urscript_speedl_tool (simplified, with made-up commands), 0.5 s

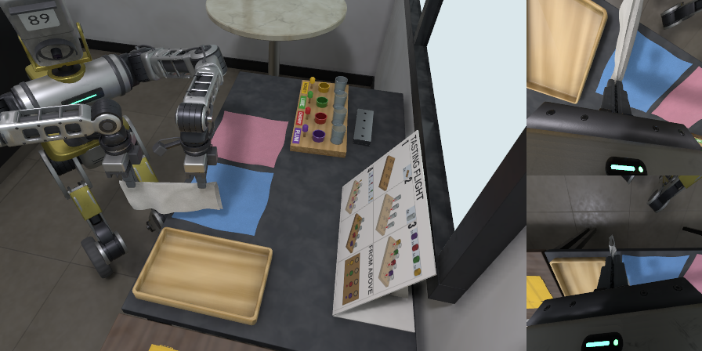R -329 713 640, 0 100 0, 0 0 100, 2. L -148 713 639, -1 100 0, 1 0 100, 2. Base. Camera 1665, 1 73 68, 100 -1 0

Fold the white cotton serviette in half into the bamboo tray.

right: speedl(in_tool([-0.002, 0.000, 0.000, 0.00, 0.00, 0.00]), a=5)
right: rq_move(251)
left: speedl(in_tool([-0.001, 0.002, 0.000, 0.00, 0.00, 0.00]), a=5)
left: rq_move(253)
set_base([0.001, 0.000, -0.134])
